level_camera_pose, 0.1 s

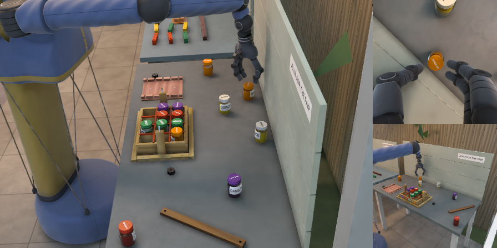R 209 1069 1856, 9 100 0, -70 6 71, 52, tips 0 -38 176, 15 37 178, -15 37 178. Base. Camera 1185, -4 58 82, 100 6 0
R552767714509600500430506571052t500500500i500500500m500500500 B500500500

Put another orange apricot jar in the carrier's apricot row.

R552768714509600500430506571052i500499500m500499500
